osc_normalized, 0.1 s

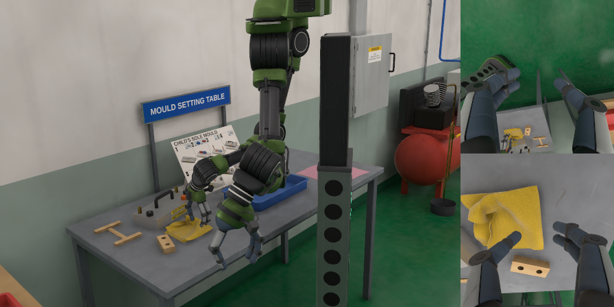R 402 135 71, 0 0 -100, -88 48 0, 50, tips 0 -35 145, 12 33 147, -12 33 146. L 66 749 296, 0 0 -100, 74 67 0, 54, tips 0 36 145, 12 -35 146, -12 -36 146. Base. Camera -188 1606 833, 27 -91 -30, -96 -27 -5

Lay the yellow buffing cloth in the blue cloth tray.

[0.004, 0.000, -0.025, 0.000, 0.000, 0.000, 0.20, 0.000, 0.000, 0.000, 0.000, 0.000, 0.000, 0.000, 0.000, 0.000, 0.000, 0.000, 0.000, 0.000, 0.000, 0.000, 0.14, 0.000, 0.000, 0.000, 0.000, 0.000, 0.000, 0.000, 0.000, 0.000, 0.000, 0.000, 0.000]
